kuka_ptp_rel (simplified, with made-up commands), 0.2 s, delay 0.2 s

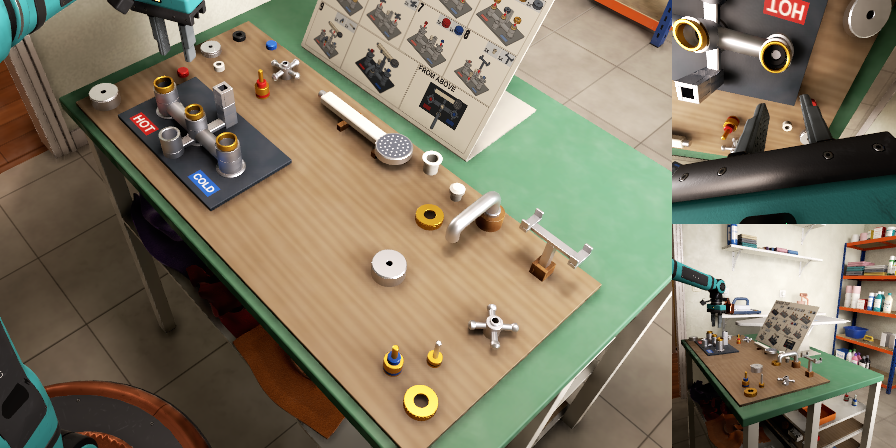R joints -38 3 99 0 78 8, 558 382 112, 0 0 -100, -50 87 0, 38. Camera 198 -506 790, 39 49 -78, 79 -61 1

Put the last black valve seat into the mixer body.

PTP_REL {A1 0.54, A2 4.47, A3 -5.60, A4 0.00, A5 1.09, A6 -0.54}
GRIP(39.9)
